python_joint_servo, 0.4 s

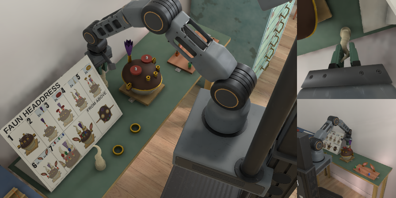R joints 10 51 81 0 48 11, 594 -89 127, 1 1 -100, 35 94 1, 17. Torso joints 517. Base. Camera 32 754 1152, 24 -58 -78, -92 -38 0
arm.servo_j([0.168, 0.884, 1.415, 0.008, 0.837, 0.188])
arm.gripper.move(0.017)
torso.move(0.517)
base.move(0.000, 0.000, 0.000)

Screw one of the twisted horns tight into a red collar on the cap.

arm.servo_j([0.190, 0.658, 1.581, 0.009, 0.898, -0.300])
arm.gripper.move(0.000)
